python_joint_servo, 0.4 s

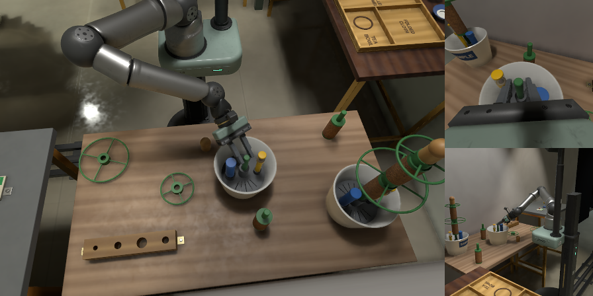R joints 46 72 70 136 21 -50 98, 532 169 189, 73 41 -56, 49 -87 0, 29. Torso joints 595. Camera 891 48 980, -45 6 -89, 10 99 1
arm.servo_j([0.810, 1.263, 1.214, 2.382, 0.365, -0.876, 1.716])
arm.gripper.move(0.029)
torso.move(0.595)

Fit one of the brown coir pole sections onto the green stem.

arm.servo_j([0.780, 1.152, 1.328, 2.424, 0.561, -1.022, 1.801])
arm.gripper.move(0.031)
